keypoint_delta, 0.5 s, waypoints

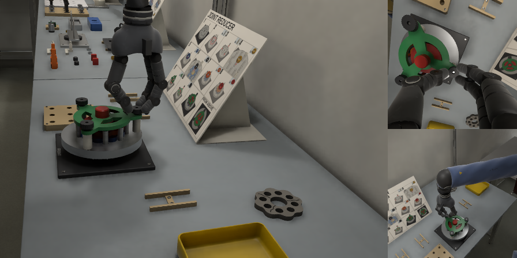R -102 332 854, 0 100 0, 82 0 57, 15, tips 0 -20 176, 15 19 178, -15 17 178. Base. Camera 450, 3 41 91, 100 -8 0

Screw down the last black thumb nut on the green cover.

R499499502490500518511501481t500499500i500501500m500501500 B500500500
